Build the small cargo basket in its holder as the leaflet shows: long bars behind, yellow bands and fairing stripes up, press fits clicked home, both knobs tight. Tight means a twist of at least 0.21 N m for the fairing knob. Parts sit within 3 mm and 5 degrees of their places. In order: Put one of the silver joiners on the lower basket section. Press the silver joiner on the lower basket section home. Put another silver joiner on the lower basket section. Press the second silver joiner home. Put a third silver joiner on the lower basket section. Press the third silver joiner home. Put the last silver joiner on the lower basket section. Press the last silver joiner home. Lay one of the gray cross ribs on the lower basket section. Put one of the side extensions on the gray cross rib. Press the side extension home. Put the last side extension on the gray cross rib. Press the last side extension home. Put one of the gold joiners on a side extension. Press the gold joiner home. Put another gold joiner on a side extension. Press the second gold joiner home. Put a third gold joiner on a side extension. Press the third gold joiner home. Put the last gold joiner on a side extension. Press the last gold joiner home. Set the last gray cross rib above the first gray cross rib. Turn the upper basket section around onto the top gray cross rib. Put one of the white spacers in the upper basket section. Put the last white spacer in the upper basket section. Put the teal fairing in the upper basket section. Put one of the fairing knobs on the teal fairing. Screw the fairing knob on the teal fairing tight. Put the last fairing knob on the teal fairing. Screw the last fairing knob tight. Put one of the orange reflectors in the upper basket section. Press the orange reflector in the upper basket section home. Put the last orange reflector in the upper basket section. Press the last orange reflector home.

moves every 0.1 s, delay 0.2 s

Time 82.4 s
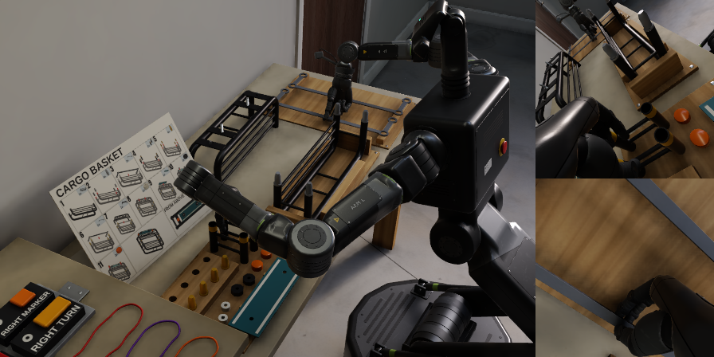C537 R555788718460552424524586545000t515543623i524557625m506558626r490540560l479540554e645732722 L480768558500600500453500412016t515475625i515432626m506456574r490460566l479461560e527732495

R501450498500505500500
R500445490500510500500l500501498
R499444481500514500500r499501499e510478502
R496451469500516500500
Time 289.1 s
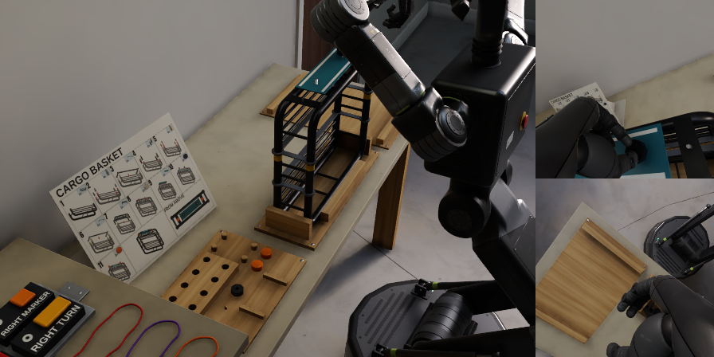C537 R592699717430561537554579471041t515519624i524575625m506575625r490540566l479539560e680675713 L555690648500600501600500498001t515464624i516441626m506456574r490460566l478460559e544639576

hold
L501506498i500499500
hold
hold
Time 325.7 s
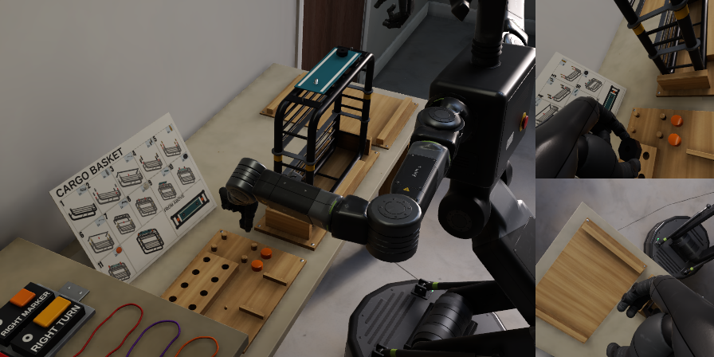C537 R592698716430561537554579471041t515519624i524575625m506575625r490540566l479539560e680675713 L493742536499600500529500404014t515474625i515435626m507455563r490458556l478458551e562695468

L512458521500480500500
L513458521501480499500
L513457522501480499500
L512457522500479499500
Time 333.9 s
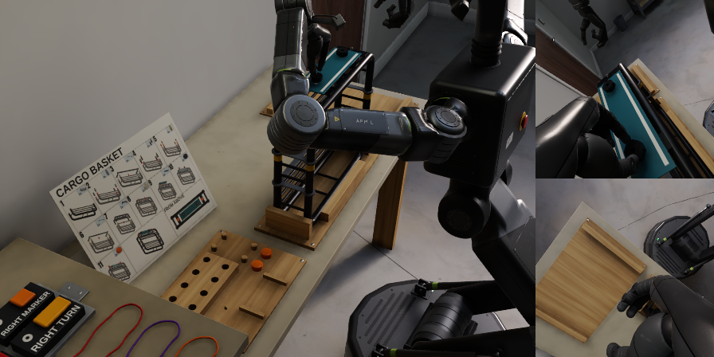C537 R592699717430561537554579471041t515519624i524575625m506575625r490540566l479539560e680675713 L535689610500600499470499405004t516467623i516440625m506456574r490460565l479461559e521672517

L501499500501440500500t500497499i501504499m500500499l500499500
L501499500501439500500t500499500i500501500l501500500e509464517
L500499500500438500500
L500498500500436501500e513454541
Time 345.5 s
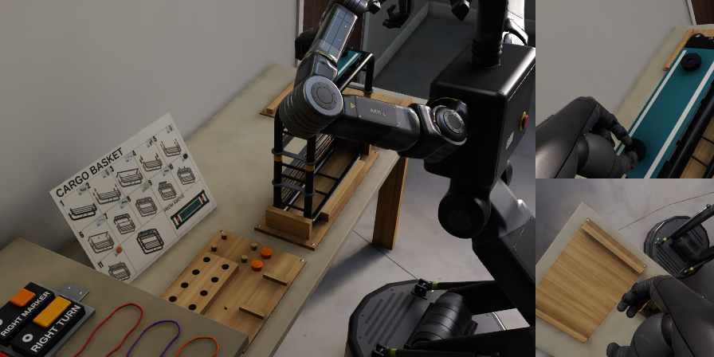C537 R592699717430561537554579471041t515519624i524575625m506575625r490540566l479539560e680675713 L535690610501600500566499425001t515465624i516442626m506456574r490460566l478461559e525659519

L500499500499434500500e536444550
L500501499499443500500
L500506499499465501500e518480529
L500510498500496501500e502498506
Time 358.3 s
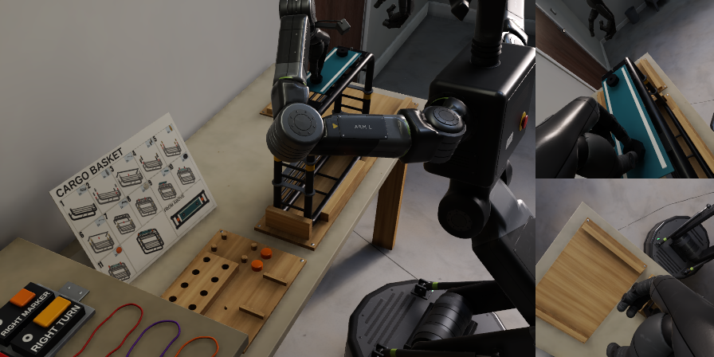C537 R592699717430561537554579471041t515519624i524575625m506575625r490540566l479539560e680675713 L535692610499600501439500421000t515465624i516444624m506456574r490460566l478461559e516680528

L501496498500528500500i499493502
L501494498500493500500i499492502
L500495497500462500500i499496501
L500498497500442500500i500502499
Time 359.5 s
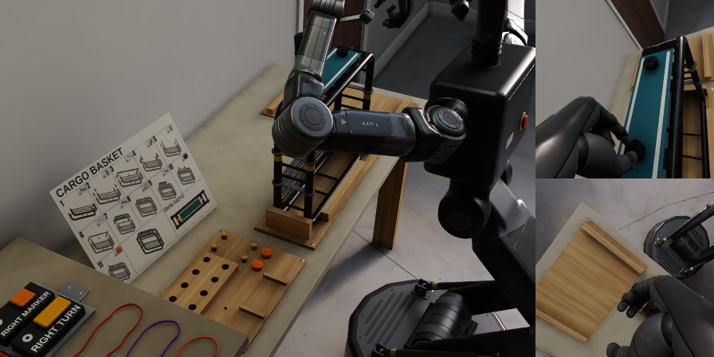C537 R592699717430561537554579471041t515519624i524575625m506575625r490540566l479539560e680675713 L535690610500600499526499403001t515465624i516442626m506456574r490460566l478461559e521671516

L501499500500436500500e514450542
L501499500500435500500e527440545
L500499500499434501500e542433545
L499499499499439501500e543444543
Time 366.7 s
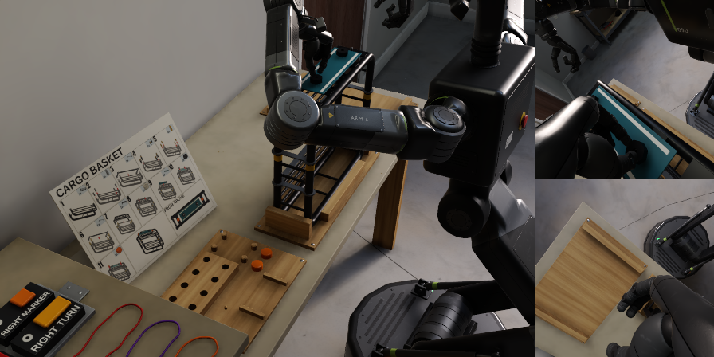C537 R592699717430561537554579471041t515519624i524575625m506575625r490540566l479539560e680675713 L535691610500600499441499420001t515465624i516441626m506456574r490460566l478461559e518676524

L500499500501439500500
L501499500501440500500
L501499500501440500500e510469503
L501499500501439501500
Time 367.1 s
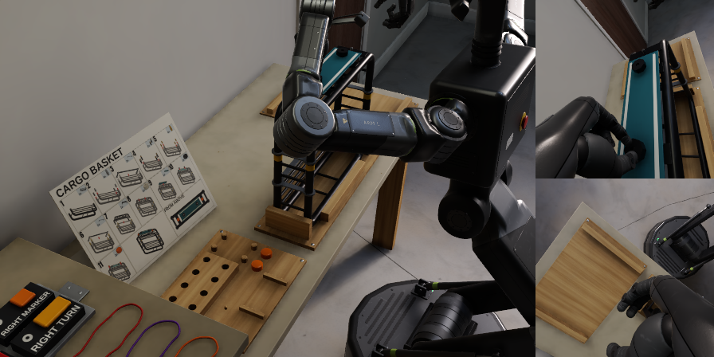C537 R592699717430561537554579471041t515519624i524575625m506575625r490540566l479539560e680675713 L535691610500600499520499402001t515465624i516441626m506456574r490460566l478461559e523669515

L500499500500438501500
L500499500500436500500e511456543
L500499501500435500500e518451548
L500499500499434500500e532442549
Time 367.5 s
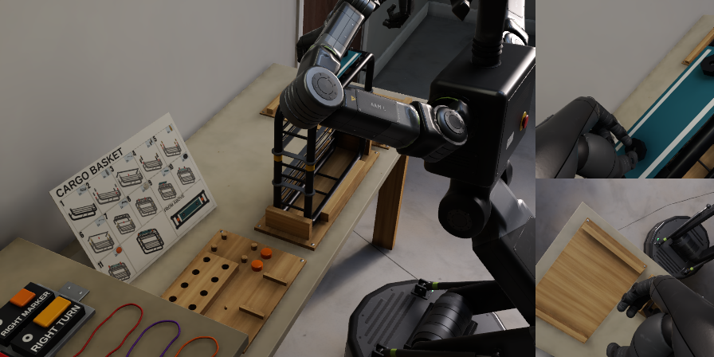C537 R592699717430561537554579471041t515519624i524575625m506575625r490540566l479539560e680675713 L535691610501600500586499449001t515465624i516441626m506456574r490460566l478461559e526654525

L500499499499436501500e538446548
L500503498499453501500e531462535
L501509498
L499509498500514500500e499502489
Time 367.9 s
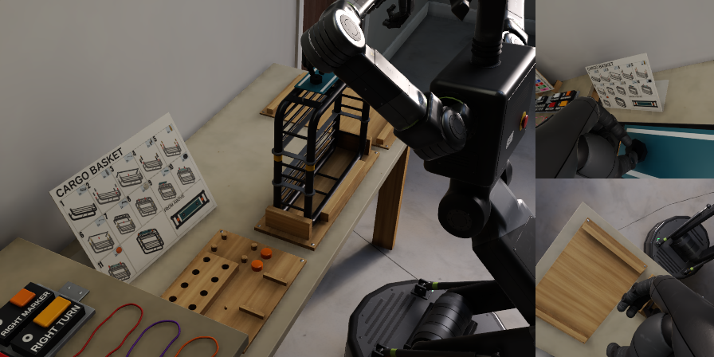C537 R592699717430561537554579471041t515519624i524575625m506575625r490540566l479539560e680675713 L535691611500600500597500523001t515465624i516441626m506456574r490460566l478461559e536638538

L499507498500544499500e486518464
L500506498499562499500i500499500e476535449
L500506499499567499500e473547446
L500506500499566499500e478550449
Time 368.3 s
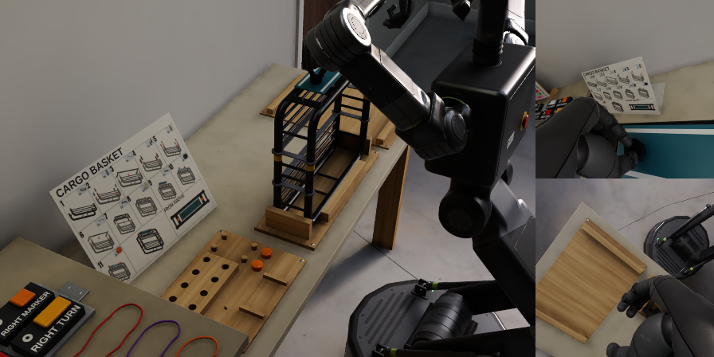C537 R592698717430561537554579471041t515519624i524575625m506575625r490540566l479539560e680675713 L535692610499600501599501486000t515465624i516442625m506456574r490460566l478461559e535640531

L501506500499563499500e483549457
L501506500499562499500e487545466
L501506500499561500500i500498501e483549480
L501506500500559500500e478554497
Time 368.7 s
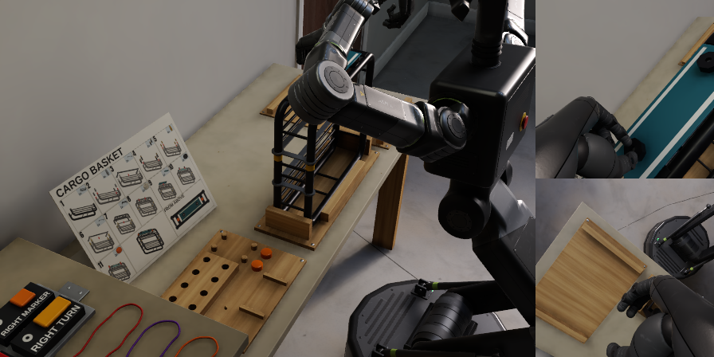C537 R592699717430561537554579471041t515519624i524575625m506575625r490540566l479539560e680675713 L535692610500600500554500416001t515465624i516442625m506456574r490460566l478461559e528658514

L501506499500560499500e478550509
L501506499499562499500
L502506499499564500500
L502506499499566500500
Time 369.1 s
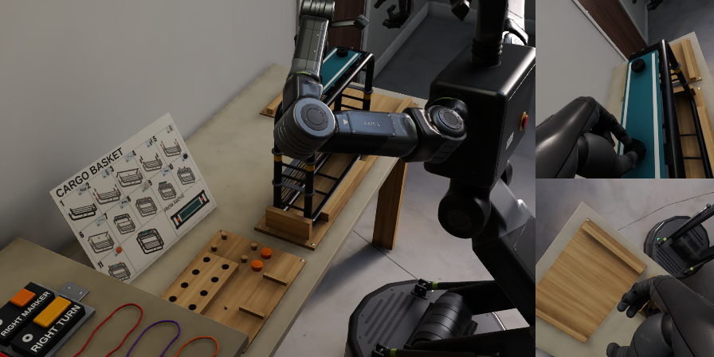C537 R592699717430561537554579471041t515519624i524575625m506575625r490540566l479539560e680675713 L535692610499600501478501402001t515465624i516442625m506456574r490460566l478461559e520674517

L502506498499567499500i500497501
L501505498499562499500e490507551
L501501497499541500500
L500496496
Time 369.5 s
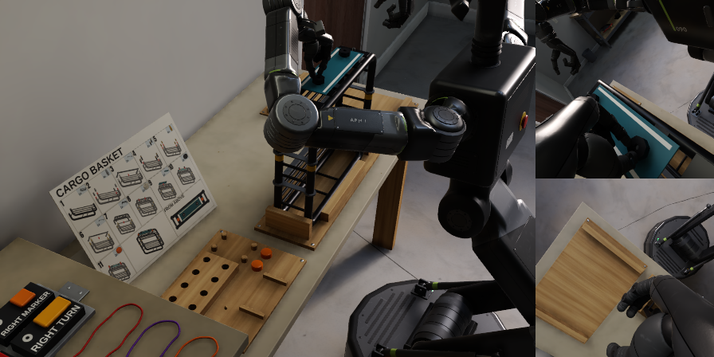C537 R592699717430561537554579471041t515519624i524575625m506575625r490540566l479539560e680675713 L535692611500600501412501453001t515465624i516442625m506456574r490460566l478461559e515679535

hold
L501496496i499500500
L501498499500501500500i500501499
hold
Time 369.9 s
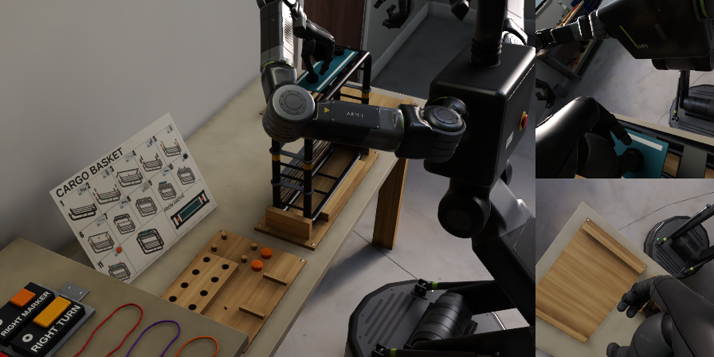C537 R592698717430561537554579471041t515519624i524575625m506575625r490540566l479539560e680675713 L535691610500600500406500467002t515465624i516440626m506456574r490460566l478461559e515678538

Li500501500
hold
hold
hold
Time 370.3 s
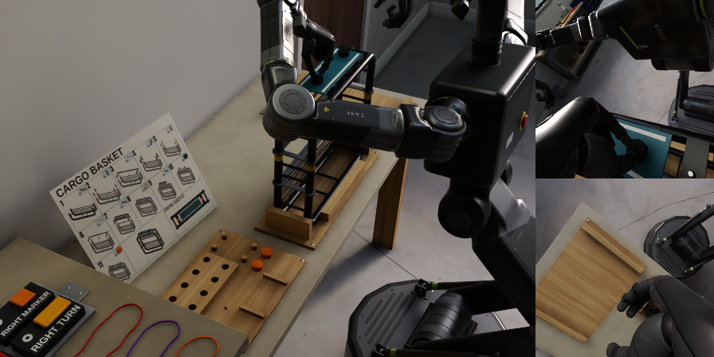C537 R592699717430561537554579471041t515519624i524575625m506575625r490540566l479539560e680675713 L535691611500600500405500468001t515465624i516441626m506456574r490460566l478461559e515678539

hold
hold
hold
hold
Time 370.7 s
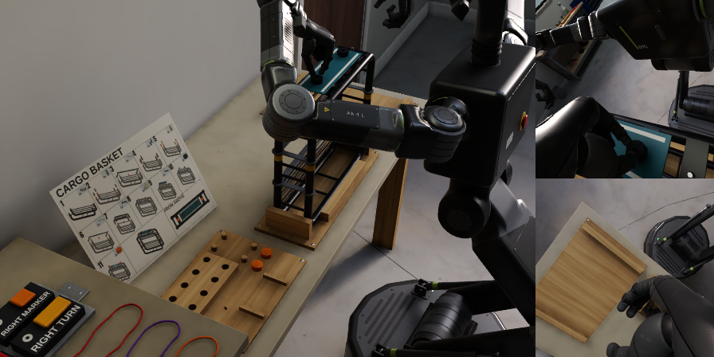C537 R592699717430561537554579471041t515519624i524575625m506575625r490540566l479539560e680675713 L535691610500600500405500468001t515465624i516442626m506456574r490460566l478461559e515678539

hold
hold
hold
L500500498500476500500t500505501i500495500
L500500498500452500500t500511501i499489500
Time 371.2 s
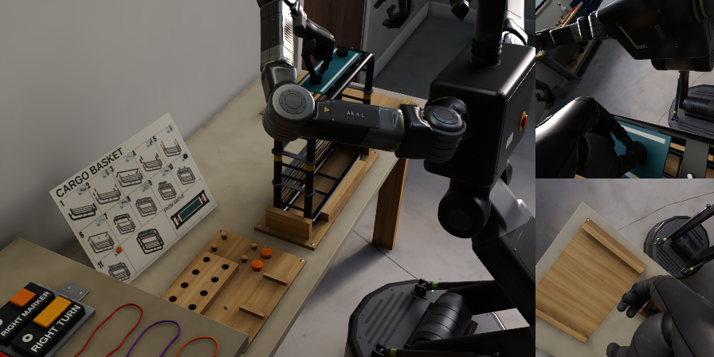C537 R592699717430561537554579471041t515519624i524575625m506575625r490540566l479539560e680675713 L535691610500600500405500468001t515465624i516442626m506456574r490460566l478461559e515678539

L500499497500438500500t500514500i499486499e511493447
L501498498501437500500
L501498499501437501500i500495500
L501499500501439500500e515481472
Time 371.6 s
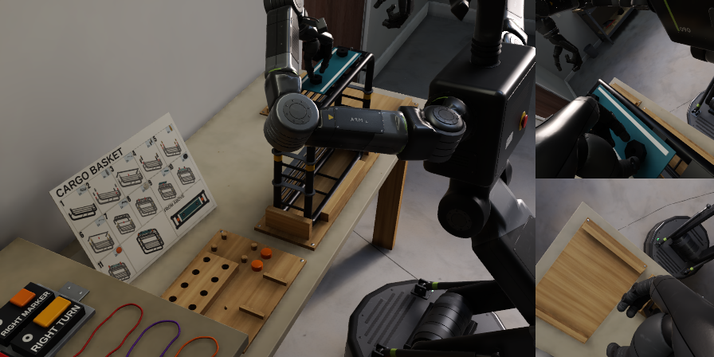C537 R592699717430561537554579471041t515519624i524575625m506575625r490540566l479539560e680675713 L535691610500600499442499419018t515476625i515430625m506456574r490460566l478461559e518676522

L501499500501439500500
L500499500501441500500
L500499500501441501500
L500499500501440500500e508463524
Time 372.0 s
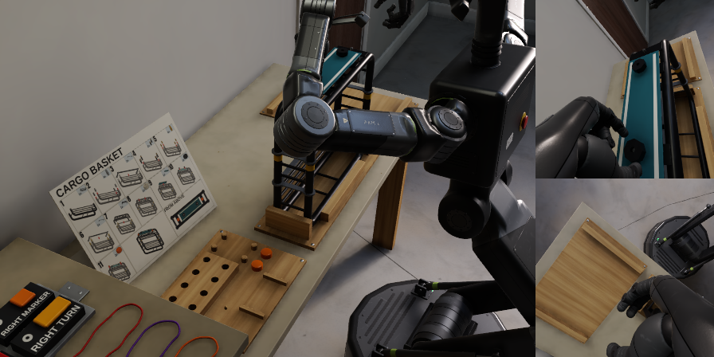C537 R592699717430561537554579471041t515519624i524575625m506575625r490540566l479539560e680675713 L535691610500600499521499402023t515479624i515427626m506456574r490460566l478461559e523667515

L500499500500439500500
L500499500500438500500e512456545
L501499500499436501500e522448549
L501499500499436501500e534444548
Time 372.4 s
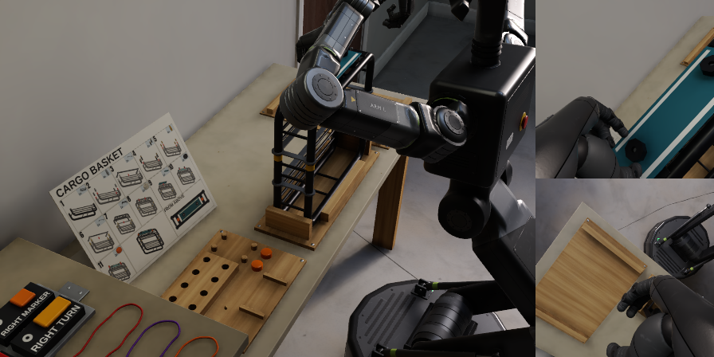C537 R592699717430561537554579471041t515519624i524575625m506575625r490540566l479539560e680675713 L535691610501600500586499448023t515479624i515427626m506456574r490460566l478461559e527652527

L500499499499436500500e543446547
L500499499500437500500e539460546
L499501499500450500500e530473537
L499506500500474500500
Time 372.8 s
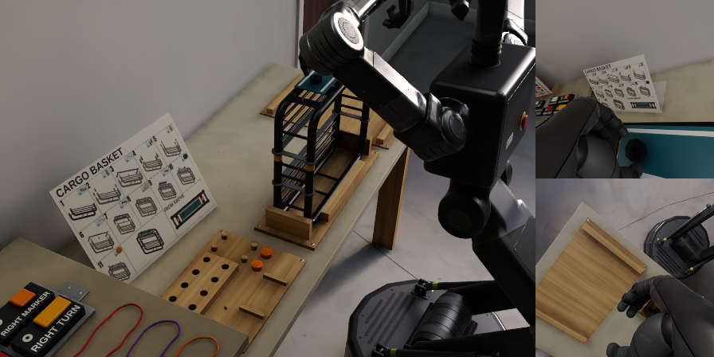C537 R592699717430561537554579471041t515519624i524575625m506575625r490540566l479539560e680675713 L535691610500600500595499531023t515479624i515427626m506456574r490460566l478461559e541633544

L498510499e506495509
L499511499
L500507499
hold
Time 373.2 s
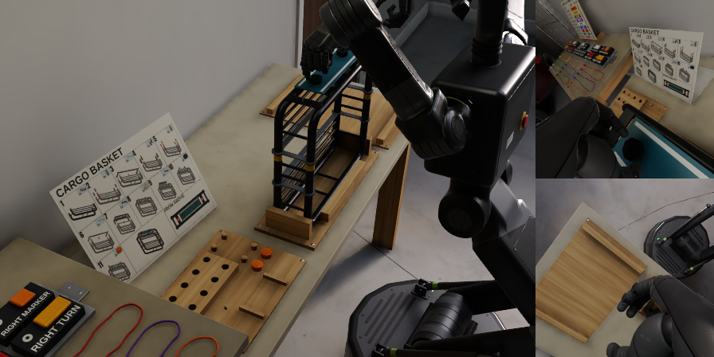C537 R592699717430561537554579471041t515519624i524575625m506575625r490540566l479539560e680675713 L535694611500600500579500561023t515479624i515427626m506456574r490460566l478461559e545629550

L500500499
hold
hold
hold
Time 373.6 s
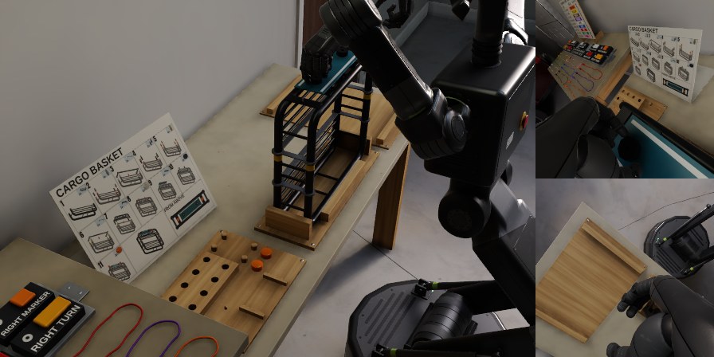C537 R592699717430561537554579471041t515519624i524575625m506575625r490540566l479539560e680675713 L535695611500600501579500561023t515479624i515427626m506456574r490460566l478461559e545630550

Li500501500
Lt500495500i500506500
hold
Li500506500
Lt500497500i500501499
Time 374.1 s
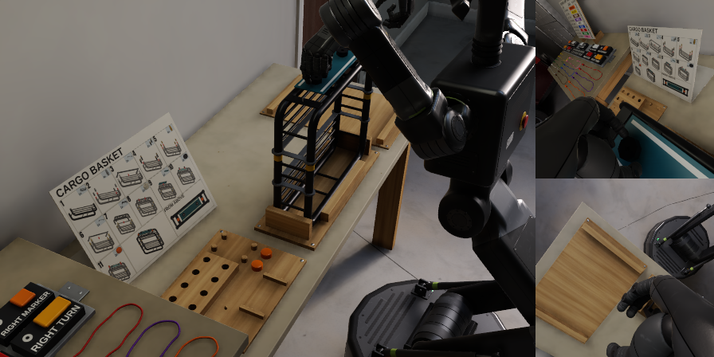C537 R592699717430561537554579471041t515519624i524575625m506575625r490540566l479539560e680675713 L535695611500600501579500561019t515477624i515430626m506456574r490460566l478461559e545630550

Lt500497500
Lt500497500
Lt501493498i501509498
Lt502478493i503524493m500500497r500500498l501500498
Lt504465485i506537484r500500497
Lt504463483i507538481m500500497l501499497
L500499499500507500500t504462482i507538481m500500497r500500497
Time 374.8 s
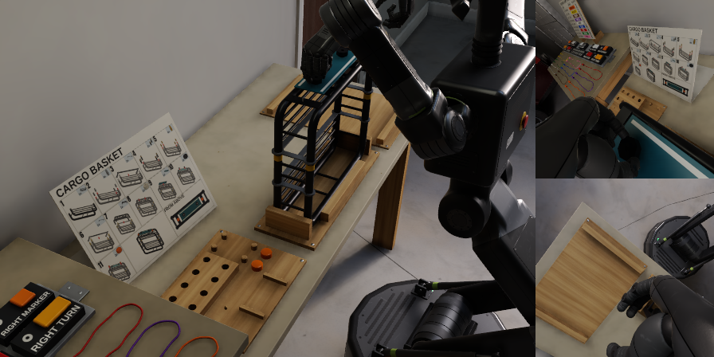C537 R592699717430561537554579471041t515519624i524575625m506575625r490540566l479539560e680675713 L535695611500600501579500561012t515472624i515433625m506456572r490460565l479461558e545630550

L500499499500517500500m500500497r500500497l500500498
L500499498500526500500m500500497r500500497l500500498
L500499498500529500500m500500497r500500497l500500498
L499499498500529500500
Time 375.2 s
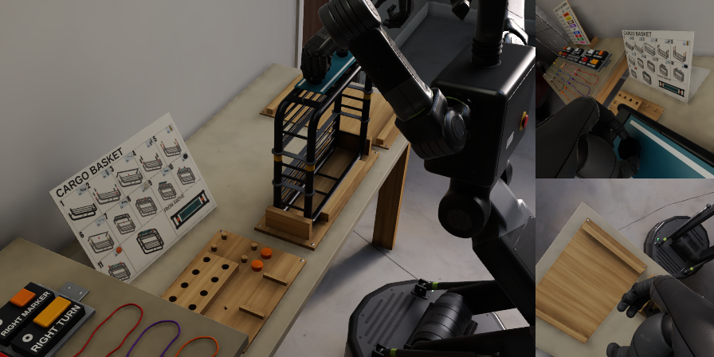C537 R592699717430561537554579471041t515519624i524575625m506575625r490540566l479539560e680675713 L535695611500600500587500549011t516471624i515434625m507456569r490460561l479460555e543631546

L499499499500529500500m500500497r500499497l500499498e493508475
L499499499500529501500
L499499499501529501500
L499499499501530500500t498463483m500499498r499499499l500499499
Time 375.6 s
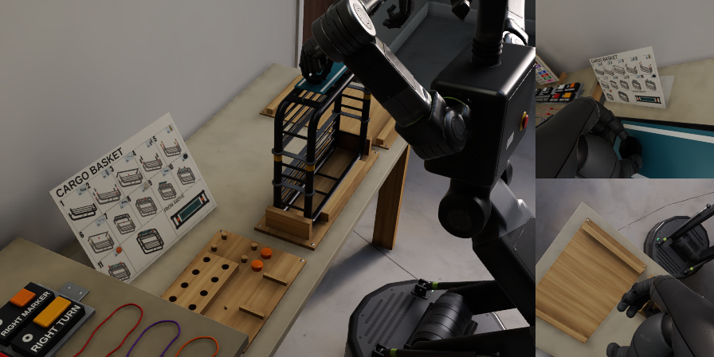C537 R592699717430561537554579471041t515519624i524575625m506575625r490540566l479539560e680675713 L535695610500600500599500516011t519471624i515434625m507456566r490460559l479460553e540633539

L498499500500530499500
L499499500500530500500
L499499500500530500500t494463483i507538481r500499499l500500499e491520473
L499499500501530500500
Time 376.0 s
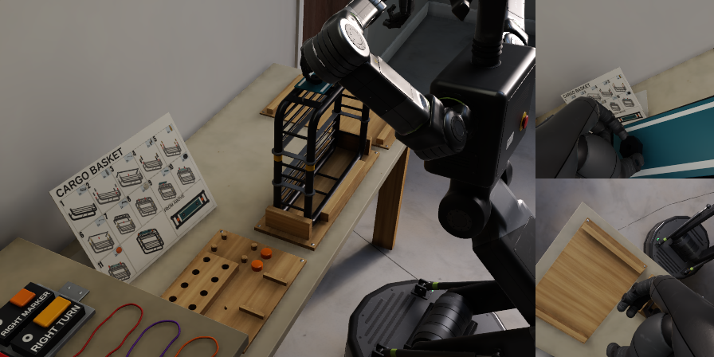C537 R592699717430561537554579471041t515519624i524575625m506575625r490540566l479539560e680675713 L535695610500600500596500472011t523471624i515434625m507455563r490458557l478458552e535641526

L499499501501529500500
L499499501501523500500t491464482i508539480
L499499501500513500500
L500499501t488464483i507539480r500499500
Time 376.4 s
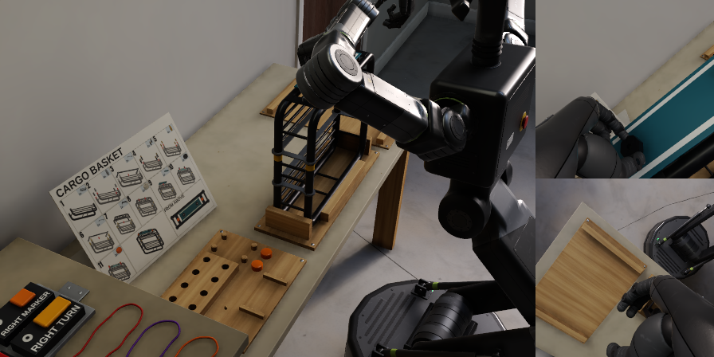C537 R592699717430561537554579471041t515519624i524575625m506575625r490540566l479539560e680675713 L534695610499600500578501438011t525470623i515434625m507455563r490458556l478459551e532649517

hold
Lt486464483
hold
Lt492472489i505529488
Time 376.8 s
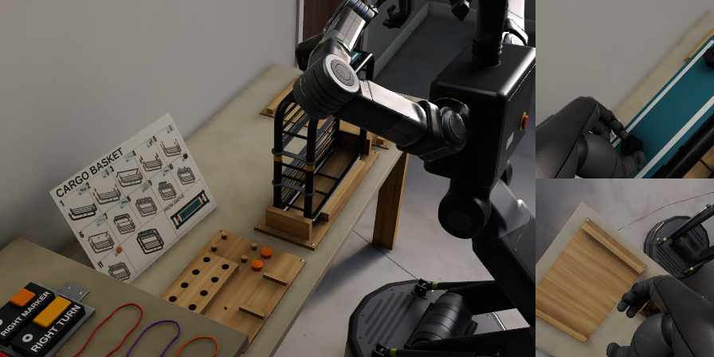C537 R592699717430561537554579471041t515519624i524575625m506575625r490540566l479539560e680675713 L534695610499600500574501433010t526470623i515434625m507455563r490457556l478459551e531650517

Lt496492498i502509498
Lt500501500i500499500
Lt499501500i499499500
Lt499501500i500498500
Lt499501500i500498500
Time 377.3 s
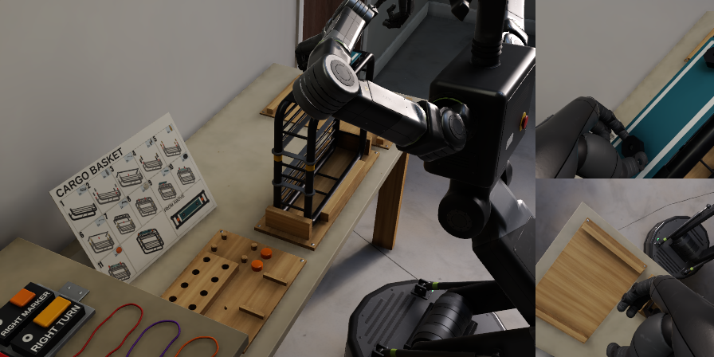C537 R592699717430561537554579471041t515519624i524575625m506575625r490540566l479539560e680675713 L534695610499600500574501433014t527472624i515432625m507455563r490457556l478459551e531650517

Lt497507500i500494500m500501502r500501502l500501501
Lt492511500i500491500m500501506r500502503l500501504
Lt491509500i500494500m500502507r500502507l500501503
Lt493504500i500498500m500501507r500500504l501501505
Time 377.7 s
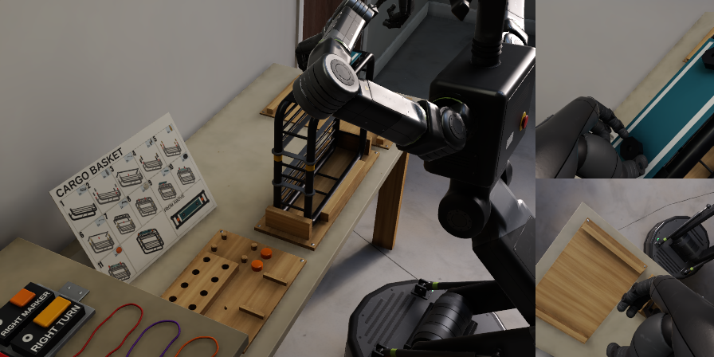C537 R592699717430561537554579471041t515519624i524575625m506575625r490540566l479539560e680675713 L534695610499600500574501433023t523479624i515426625m507456565r490458558l478459552e531650517

L500497499m500500505r500500503l501500503
L499489497500501500500t498499500m500499504r500500502l500500503
L496481492500502500500l500500502
L488481476500504500500r500500502e506510474
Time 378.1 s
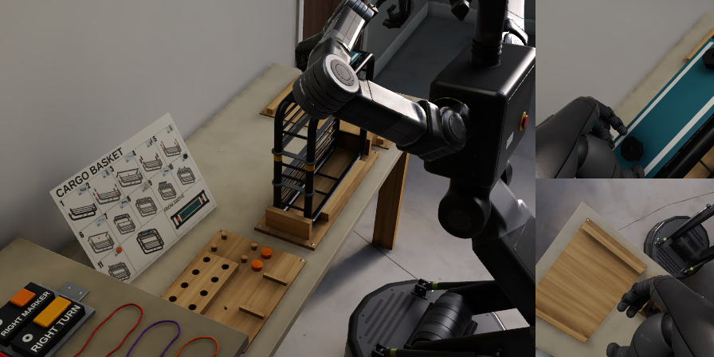C537 R592699717430561537554579471041t515519624i524575625m506575625r490540566l479539560e680675713 L534694610500600500574500432028t516483624i515424625m507457573r490459563l478460557e531650516

L480487461500505500500r500500502l501500501e506524459
L474494449500507499500l501500501e508536450
L472498445500508499500r500501501e510542451
L472499445500508500500r500501501l500501501
